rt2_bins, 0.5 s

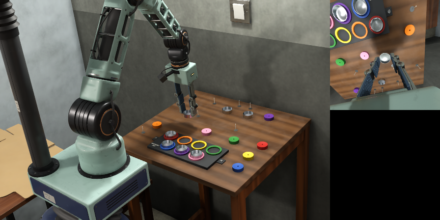R 513 85 77, 10 1 -100, -1 100 0, 39. Base. Camera -661 -924 882, 64 61 -46, 65 -76 -11

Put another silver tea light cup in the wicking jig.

0 57 86 122 128 128 128 184 128 128 128
